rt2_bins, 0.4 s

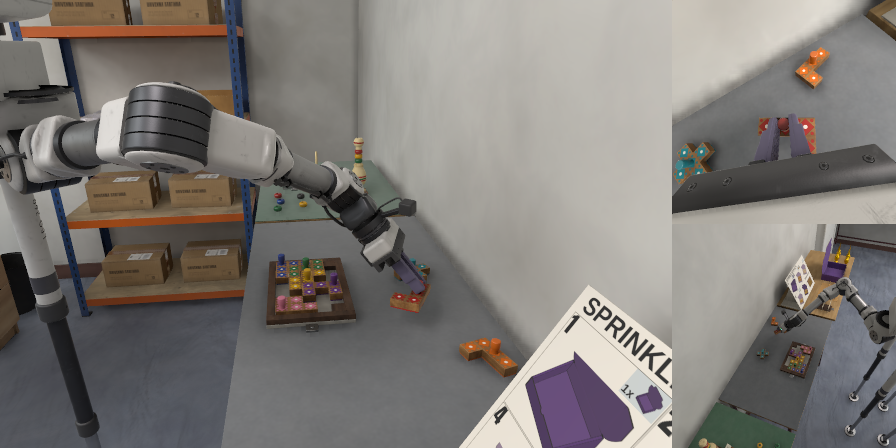R 861 -82 93, 59 -25 -77, -39 -92 1, 15. Base. Camera 593 -802 507, 15 92 -36, 99 -16 -1

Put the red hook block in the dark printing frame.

0 114 149 134 128 128 142 255 128 128 128
